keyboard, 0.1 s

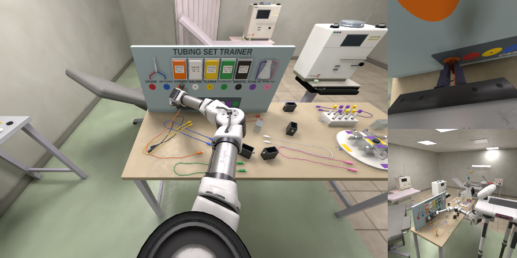R -87 544 777, -1 71 70, 100 0 1, 11. Base. Head 0 45. Camera 628, 0 71 71, 100 0 0

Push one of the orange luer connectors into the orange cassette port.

> r1 s5 x11 B 1 0 0.0
